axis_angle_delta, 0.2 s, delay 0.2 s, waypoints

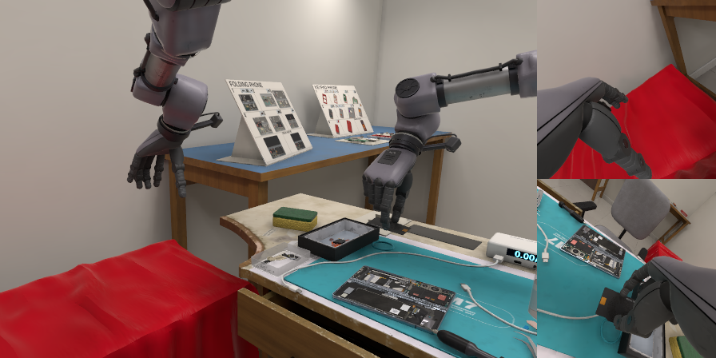R 209 -308 832, 0 0 -100, 10 99 0, 17, tips 14 26 124, 23 71 126, 5 45 63, -12 43 56, -28 40 51. L 618 -70 864, 0 0 -100, -100 0 0, 96, tips 15 12 123, 26 -105 124, 5 -106 125, -16 -106 122, -40 -102 103. Base. Camera -87 378 1077, 65 -72 -23, -74 -67 2

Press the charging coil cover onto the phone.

right position: -3.9 8.5 -1.0; rotation: 0.16 0.10 -0.98 2.8; gripper: 0.2; thumb: 0.1 1.0 -0.2; index: 0.0 -0.9 -0.2; middle: 0.0 0.0 0.0; ring: 0.0 -0.1 0.1; little: 0.0 -0.1 0.1
left position: 0.0 0.0 0.0; rotation: 0.05 -1.00 0.02 0.1
base: 0.0 0.0 0.0
